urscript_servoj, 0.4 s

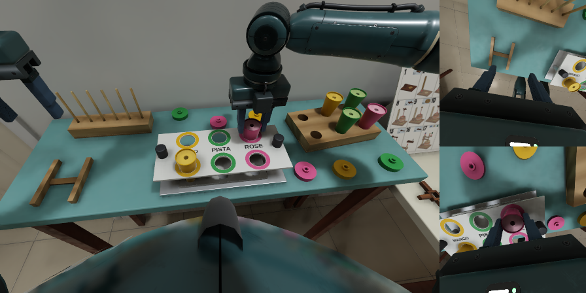R joints 99 28 -95 101 98 -88 66, 439 -76 95, 0 0 -100, 12 -99 0, 43. L joints 123 72 -101 115 108 -104 51, 369 329 197, 0 1 -100, 12 -99 -1, 68. Torso joints 354. Base. Head 0 50. Camera 106 0 417, 64 0 -77, 0 -100 0
servoj([1.7281, 0.4854, -1.6571, 1.7610, 1.7031, -1.5312, 1.1441]) # right
rq_move(155) # right
servoj([2.1450, 1.2553, -1.7667, 2.0127, 1.8792, -1.8140, 0.8943]) # left
rq_move(97) # left
set_torso([0.354])
set_base([0.000, 0.000, 0.0000])
set_head([0.0017, 0.8726])

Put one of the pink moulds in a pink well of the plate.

servoj([1.7246, 0.4867, -1.6586, 1.7665, 1.6980, -1.5275, 1.1478]) # right
rq_move(111) # right
set_base([0.000, 0.000, 0.0001])
